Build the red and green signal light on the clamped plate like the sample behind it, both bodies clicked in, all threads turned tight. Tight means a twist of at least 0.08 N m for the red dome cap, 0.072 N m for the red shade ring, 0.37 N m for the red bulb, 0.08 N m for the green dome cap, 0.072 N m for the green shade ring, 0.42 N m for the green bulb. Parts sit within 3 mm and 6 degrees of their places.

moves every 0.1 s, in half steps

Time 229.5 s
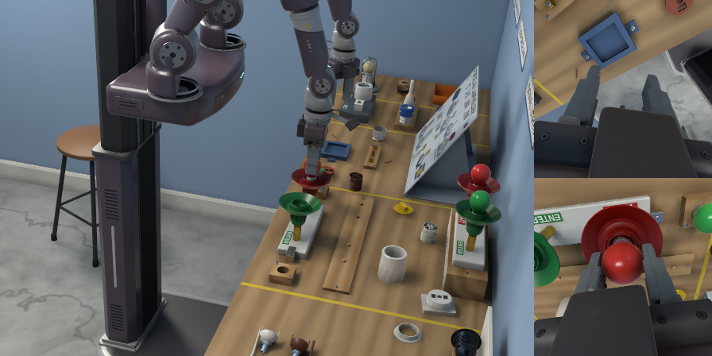C528 R543710661500600500519500598043e513590660 L566701751500600500417500445050e531583751

hold
R497500499500528500500
R497500499500576500500
R497500499500610500500
R497500499500620500500
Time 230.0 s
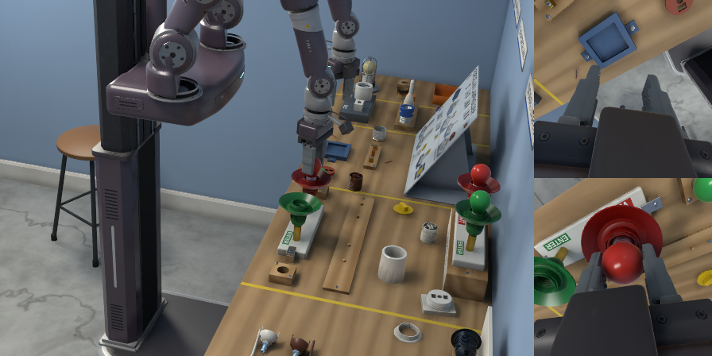C528 R543710661501600500561499579043e513590660 L566701751500600500417500445050e531583751

R498500501500622500500
R498500501500624500500
R498500501500624500500
R498500501500624500500
R498500501500622500500
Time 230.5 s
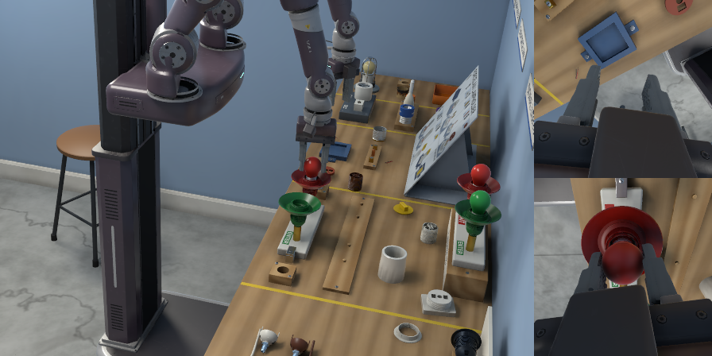C528 R543710661501600500598499480043e513590660 L566701751501600500417500445050e531583751

R498500501500622500500
R500500500500624500500
R500500500502624499500
R500500500502624499500
R500500500500624500500
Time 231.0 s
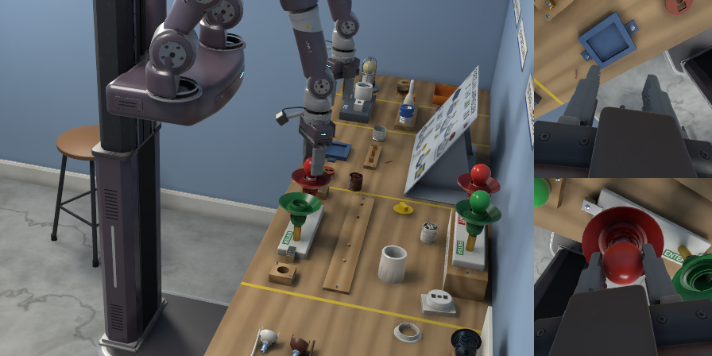C528 R543710661501600500524500403043e513590660 L566701751501600500417500445050e531583751

R500500500500622500500
R500500500502622499500
R500500500501624497500
R502500499499624498500
R502500499499624498500
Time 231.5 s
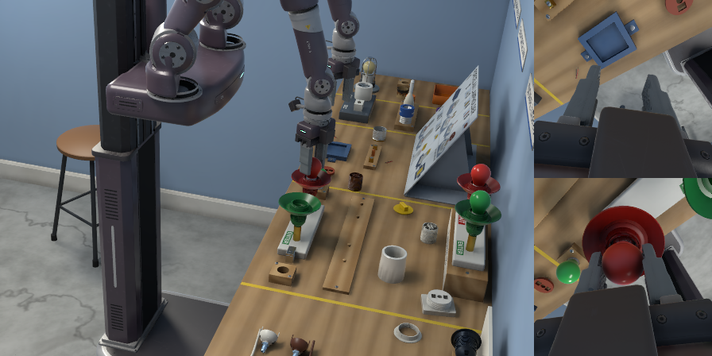C528 R543710661500600499423500436043e513590660 L566701751501600500417500445050e531584751

R499500498501624497500
R499500498501622497500
R499500498500624500500
R499500498500624500500
R499500498499622498500
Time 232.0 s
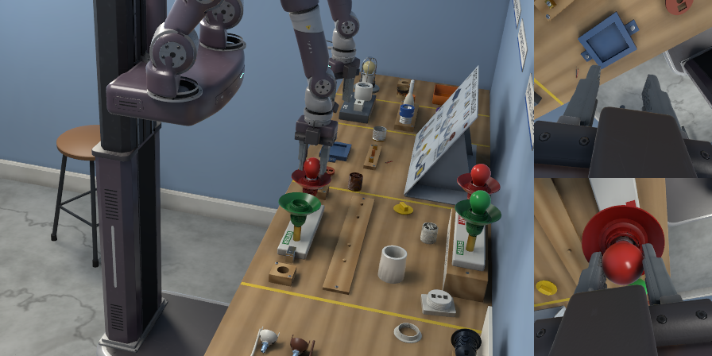C528 R543710661500600500409500541043e513590660 L566701751500600500417500445050e531583751

R499500498499624498500
R497500499500624500500
R497500499500596500500
R497500499500548500500
hold
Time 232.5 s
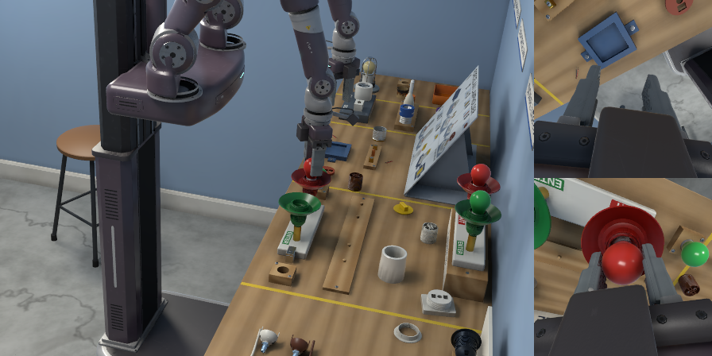C528 R543711661500600500474500597043e513591660 L566701751500600500417500445050e531583751

hold
R497500499500500500512
hold
hold
hold
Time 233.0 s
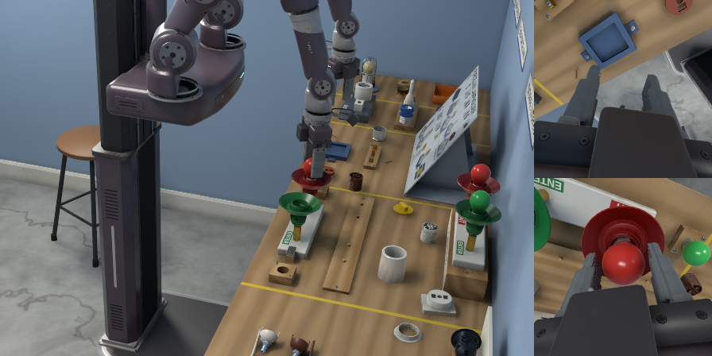C528 R543711661500600500475500597055e513591660 L566701751500600500417500445050e531583751

R498498501502492499500
R498498501502454499500
R497498499500412500500
R497498499500390500500
R498498501500386500500
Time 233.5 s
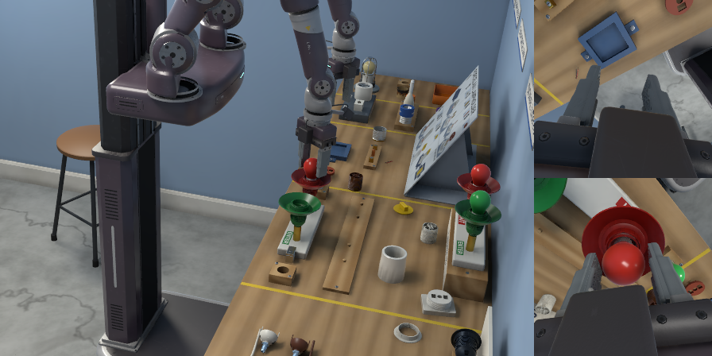C528 R543711661500600500437500577055e513591660 L566701751500600500417500445050e531583751

R497500499500386500500
R497500499500384500500
R497498499500384500500
R498498501500386500500
R498498501500386500500
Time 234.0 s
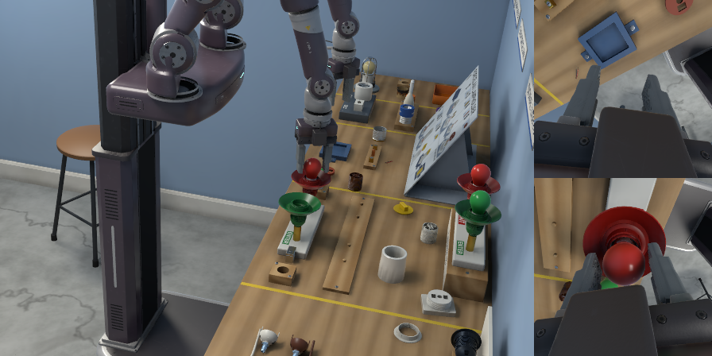C528 R543711661501600500404501474055e513590660 L566701751500600500417500445050e531583751

R497498499501386502500
R497498499501386502500
R497500499500386500500
R497500499500384500500
R497498499500384500500
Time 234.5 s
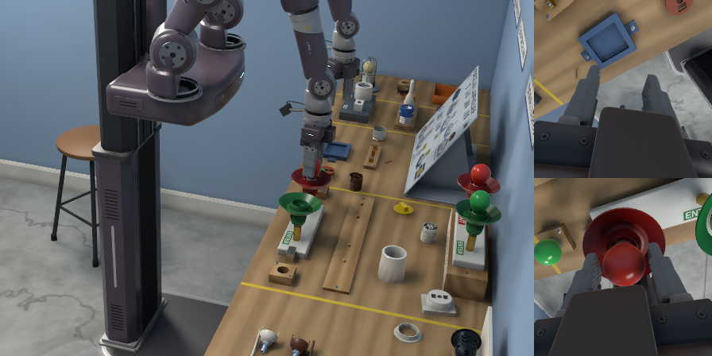C528 R543711661501600500464500407055e513591660 L566701751500600500417500445050e531583751

R498498501500386500500
R498498501500386500500
R497498499500384500500
R499498498500386500500
R499498498500386500500
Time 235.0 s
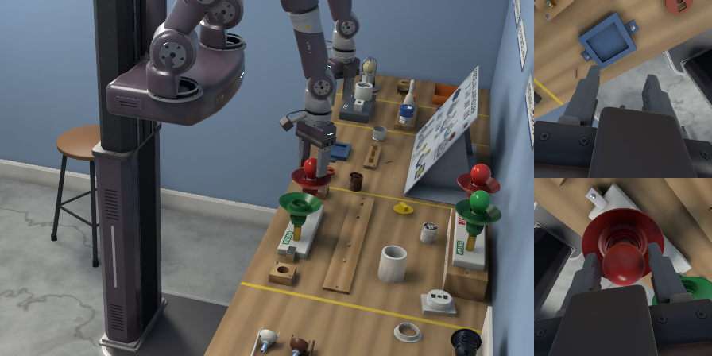C528 R543711661501600500571500429055e513590660 L566701751500600500417500445050e531583751

R498500501500386500500
R497500499500386500500
R497498499500384500500
R497498499500384500500
R498498501500386500500
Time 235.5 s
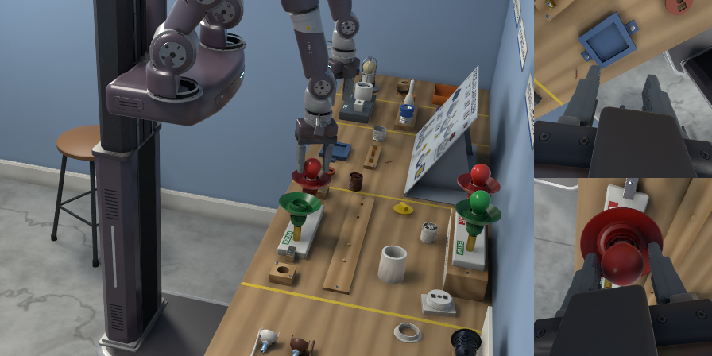C528 R543711661500600500596499527055e513590660 L566701751500600500417500445050e531583751

R498498501500386500500
R497498499500386500500
R497500499500384500500
R497500499500392500500
R497498499500432500500
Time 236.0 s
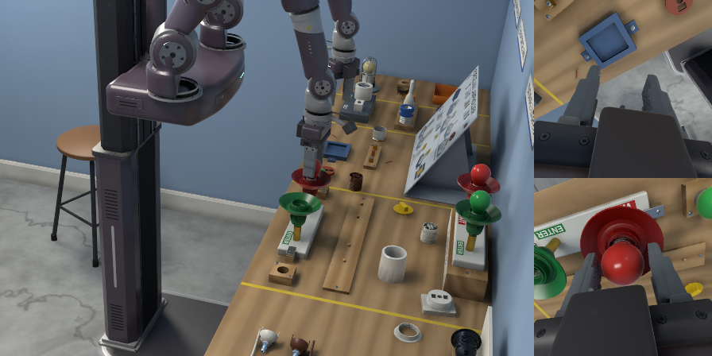C528 R543711661500600500536500593055e514590660 L566701751500600500417500445050e531583751

R497498499500474500500
hold
hold
R498498501500502500481
hold
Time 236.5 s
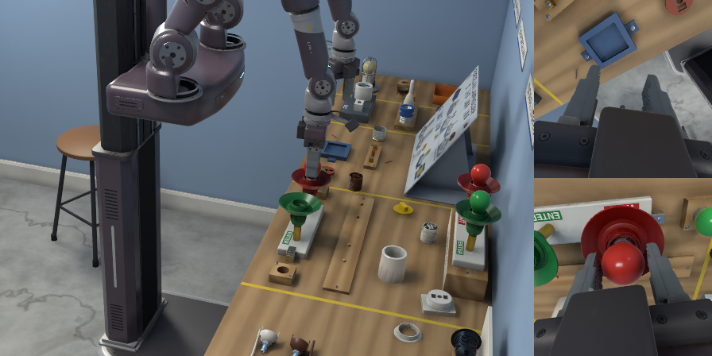C528 R543711661500600500516500599052e514590660 L566701751500600500417500445050e531583751

hold
hold
R497498499502508499500
R497498499502548499490
R498500501500592500500
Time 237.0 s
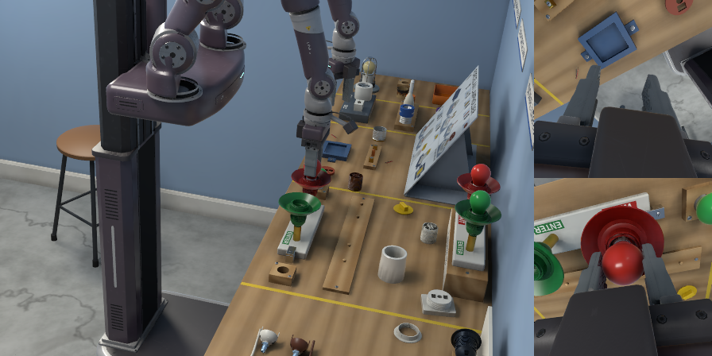C528 R543711661500600500539500592043e514590660 L566701751500600500417500445050e531583751

R498500501500614500500
R498500501500618500500
R498500501500620500500
R499500503500620500500
R499498503501620497500
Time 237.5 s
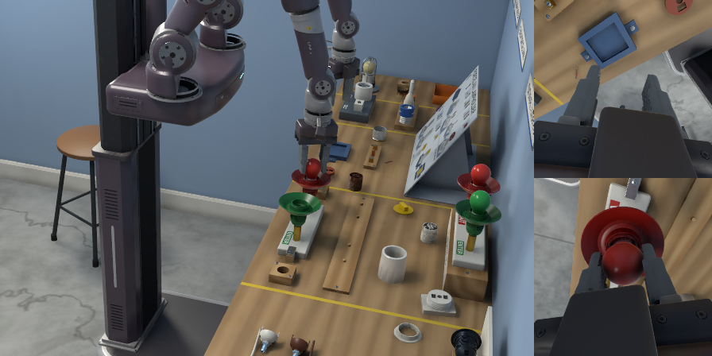C528 R543711661500600499598500520043e514591660 L566701751501600500417500445050e531583751

R498498501501620497500
R500498500501620497500
R501498502500620500500
R501498502500620500500
R500498500501618497500
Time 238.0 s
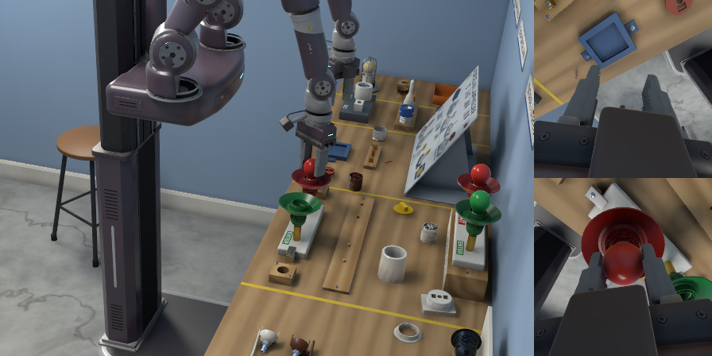C528 R543711661500600500563500423043e514591660 L566701751501600500417500445050e531583751

R500498500501618497500
R500500500499620498500
R500502500500620500500
R500504500501620497500
R500508500501620497500
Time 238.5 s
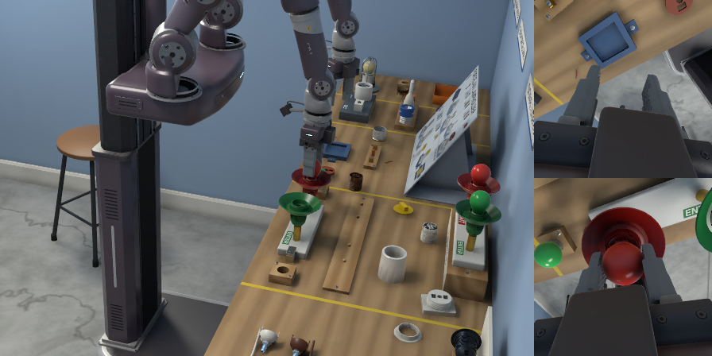C528 R543711661500600499451500413043e514591660 L566701751501600500417500445050e531583751

R500510500501620497500
R500512500501618497500
R498516501501618497500
R500516500502620499500
R500516500502620499500
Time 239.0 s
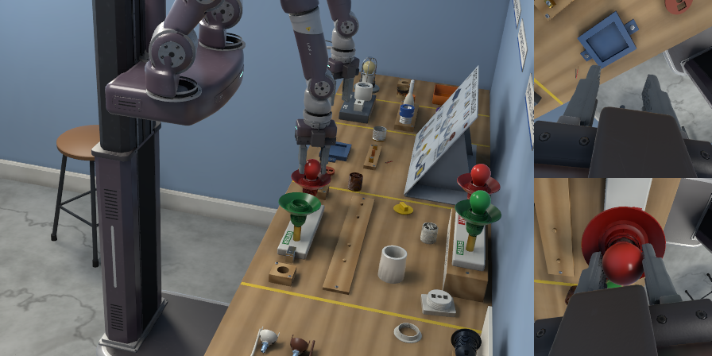C528 R543711661500600500400500503043e514591660 L566701752501600500417500445050e532584751

R499516498502620499500
R497516499499616498500
R497516499499604498500
R497516499500586500500
R497514499500552500500
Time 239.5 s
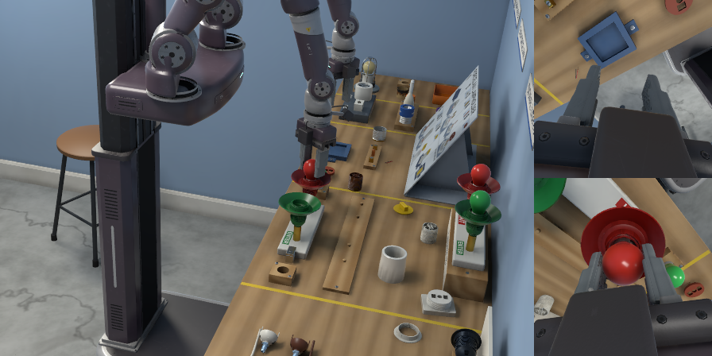C528 R543712661500600500440500580043e514591660 L566701751501600500417500445050e532584751

R497514499500522500500
hold
hold
R497506499
R498498501500502500522
hold
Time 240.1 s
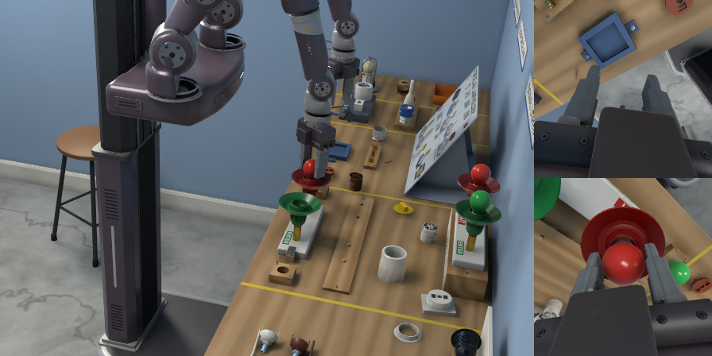C528 R543712661500600500443500582063e514591660 L566701751500600500417500445050e531584751

R497496499
hold
hold
hold
hold
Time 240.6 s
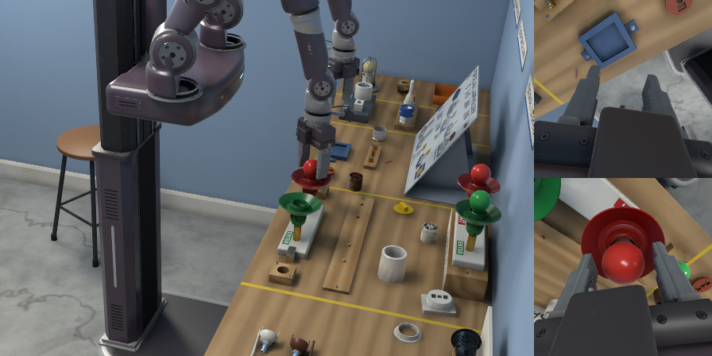C528 R543711661500600500443500582065e514591660 L566701751501600500417500445050e531583751

R500460500
R501426502500492500500
R503428518500454500500
R505456536500410500500
R513490551500386500500
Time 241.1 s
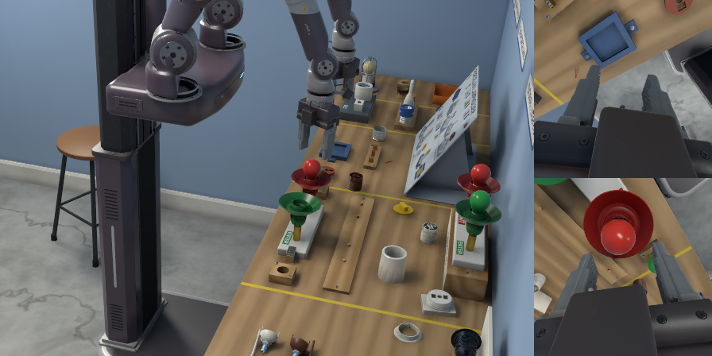C528 R544699665500600500420500560065e507582662 L566701751501600500417500445050e531583751

R518516557500380500500
R516530558501380502500
R513536557503382501500
R513540555503384501500
R512542553502384499500
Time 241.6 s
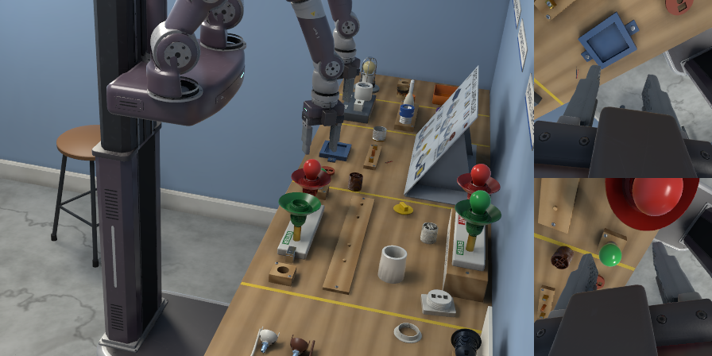C528 R548706680500600500410500457065e513590672 L566701751501600500417500445050e531583751

R512544553502384499500
R511548550502386499500
R510554541502388499500
R508554531502398499500
R502536516502436499500
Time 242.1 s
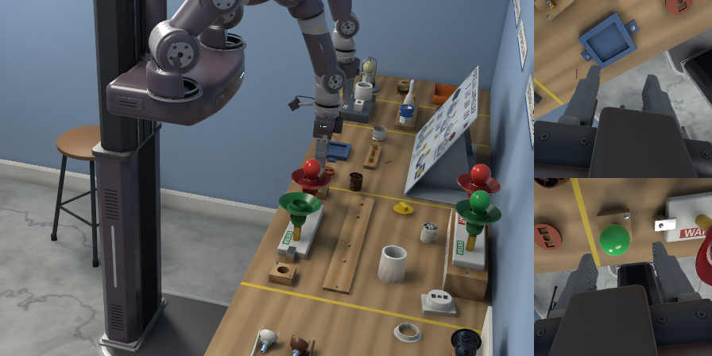C528 R551720692500600500489500401065e519602680 L566701752501600500417500445050e531583751

R498512505502474499500
R497500499 L497498499
hold
R497500499
R498510505
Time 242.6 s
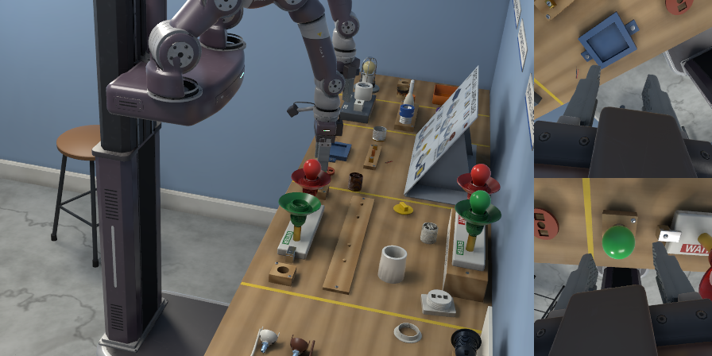C528 R551721693500600501500501400065e519604681 L566701752501600500417500445050e531583751

R498526511499498498500
R498550507
R496568501
R497552499
R497524499
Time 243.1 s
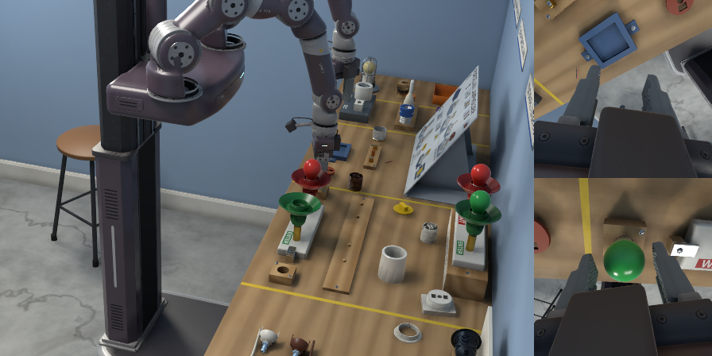C528 R551733695500600500501500400065e522614683 L566701752501600500417500445050e531583751

R499506498
hold
hold
hold
R497498499500500500477
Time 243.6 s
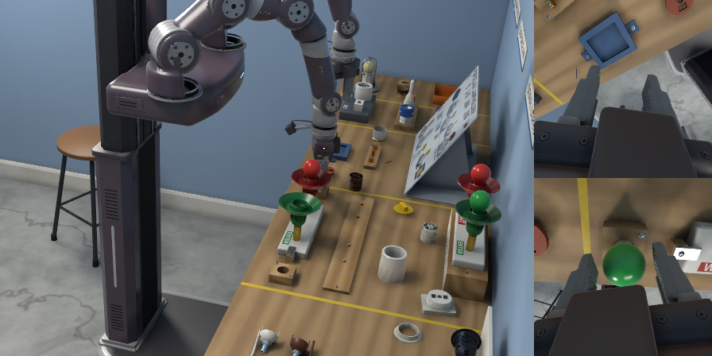C528 R551735695501600500501500400065e523615683 L566701752500600500417500445050e531583751

hold
hold
R499498498500500500497
hold
hold
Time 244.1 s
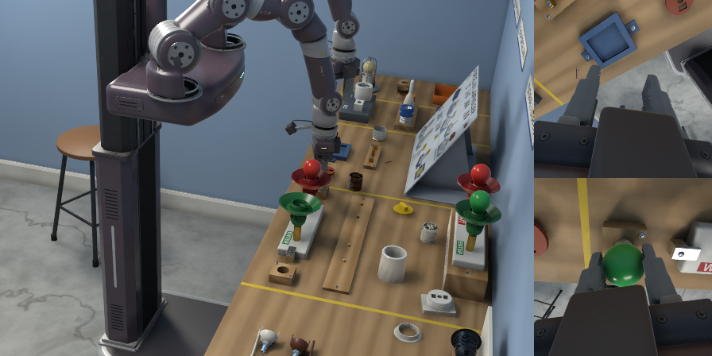C528 R551735695501600500501500400043e523615683 L566701752500600500417500445050e531583751

R497492499
R497470499
R497442499500494500500
R499414496500460500500
R497398493500424500500
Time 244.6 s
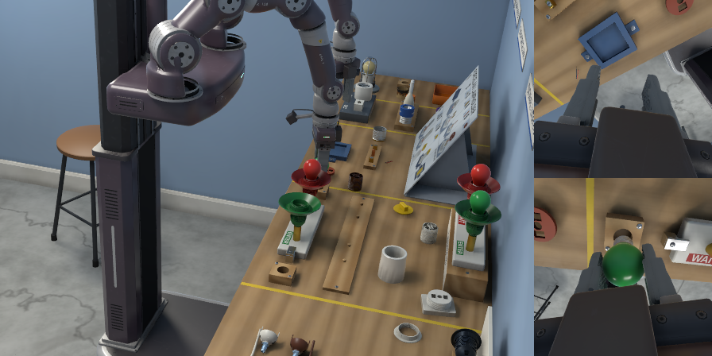C528 R551727695501600500506500400043e520606682 L566701752500600500417500445050e531583751

R494392485501408502500
R491396476499406503500
R488400464498408501500
R485406450498410501500
R480418433499416503500
